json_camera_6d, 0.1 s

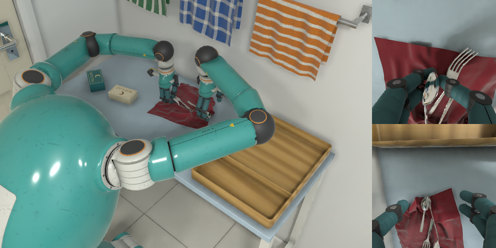R 92 -59 1338, 12 62 78, -58 68 -45, 79, tips 0 -49 146, 12 48 147, -12 47 147. L -59 -98 1479, 8 66 75, 47 -69 55, 0, tips 0 13 145, 12 -5 147, -12 0 144. Base. Camera 966, 1 -73 -68
{"right": {"position": [0.092, -0.059, 1.338], "rotation": [0.803, 0.399, -0.443, -0.584, 0.675, -0.450], "gripper": 0.079, "thumb": [0.000, -0.049, 0.146], "index": [0.012, 0.048, 0.147], "middle": [-0.012, 0.047, 0.147]}, "left": {"position": [-0.059, -0.098, 1.479], "rotation": [-0.877, -0.310, 0.367, 0.474, -0.685, 0.553], "gripper": 0.000, "thumb": [0.000, 0.013, 0.145], "index": [0.012, -0.005, 0.147], "middle": [-0.012, 0.000, 0.144]}, "base": [0.000, 0.000, 0.000]}

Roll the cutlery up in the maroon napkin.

{"right": {"position": [0.091, -0.059, 1.338], "rotation": [0.803, 0.399, -0.443, -0.584, 0.676, -0.450], "gripper": 0.079, "thumb": [0.000, -0.048, 0.146], "index": [0.012, 0.048, 0.147], "middle": [-0.012, 0.048, 0.147]}, "left": {"position": [-0.059, -0.095, 1.482], "rotation": [-0.879, -0.304, 0.367, 0.470, -0.681, 0.562], "gripper": 0.000, "thumb": [0.000, -0.002, 0.138], "index": [0.012, 0.006, 0.142], "middle": [-0.012, 0.012, 0.138]}, "base": [0.000, 0.000, 0.000]}
